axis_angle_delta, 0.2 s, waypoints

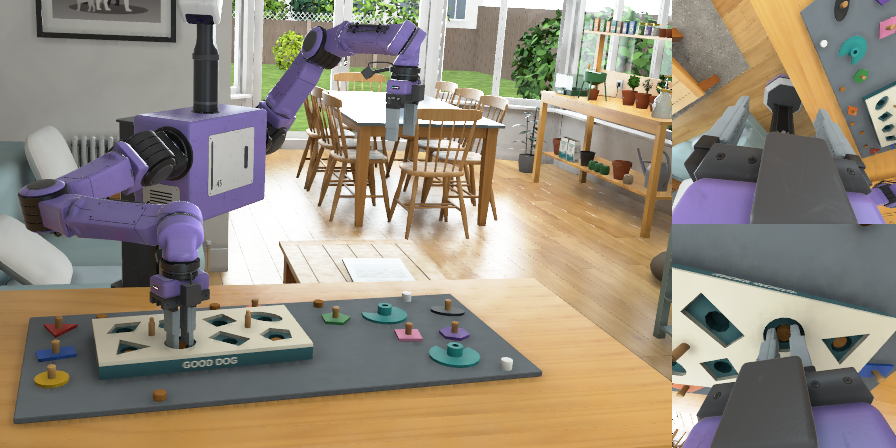R 391 -554 53, 0 0 -100, -36 -93 0, 19. L 530 94 367, 0 0 -100, 0 -100 0, 94. Base. Camera 1237 -1674 658, -42 87 -26, 89 45 5

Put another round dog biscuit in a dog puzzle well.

right position: 0.0 0.0 -0.1; rotation: -0.95 -0.31 0.00 0.5; gripper: 3.4
left position: 0.0 0.0 0.0
base: 0.0 0.0 0.0
